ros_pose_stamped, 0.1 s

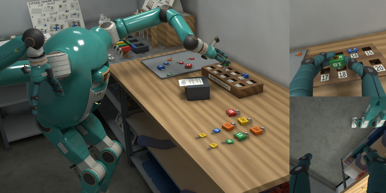R 203 -464 254, 0 0 -100, 0 100 0, 126, tips 0 -75 146, 12 74 147, -12 74 147. L 677 354 141, 60 59 -54, 59 -78 -21, 26, tips 0 23 146, 12 -15 145, -12 -26 147. Base. Camera 1010 -1365 818, -38 81 -45, 92 39 -8
right_pose: {position: {x: 0.2027, y: -0.4641, z: 0.2539}, orientation: {x: 0.000, y: -1.000, z: 0.000, w: 0.000}}
right_gripper: {position: 0.1261}
right_thumb: {thumb_x: 0.0000, thumb_y: -0.0749, thumb_z: 0.1456}
right_index: {index_x: 0.0115, index_y: 0.0737, index_z: 0.1467}
right_middle: {middle_x: -0.0115, middle_y: 0.0736, middle_z: 0.1467}
left_pose: {position: {x: 0.6767, y: 0.3539, z: 0.1409}, orientation: {x: -0.847, y: -0.232, z: -0.416, w: 0.236}}
left_gripper: {position: 0.0263}
left_thumb: {thumb_x: 0.0000, thumb_y: 0.0228, thumb_z: 0.1455}
left_index: {index_x: 0.0115, index_y: -0.0149, index_z: 0.1448}
left_middle: {middle_x: -0.0115, middle_y: -0.0264, middle_z: 0.1469}
base: {forward: 0.0000, left: 0.0000, turn_left: 0.000}

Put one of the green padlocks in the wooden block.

right_pose: {position: {x: 0.2024, y: -0.4641, z: 0.2539}, orientation: {x: 0.000, y: -1.000, z: 0.000, w: 0.000}}
left_pose: {position: {x: 0.6777, y: 0.3539, z: 0.1280}, orientation: {x: -0.844, y: -0.235, z: -0.421, w: 0.235}}
left_gripper: {position: 0.0117}
left_thumb: {thumb_x: 0.0000, thumb_y: 0.0158, thumb_z: 0.1436}
left_index: {index_x: 0.0115, index_y: -0.0153, index_z: 0.1447}
left_middle: {middle_x: -0.0115, middle_y: -0.0165, middle_z: 0.1442}
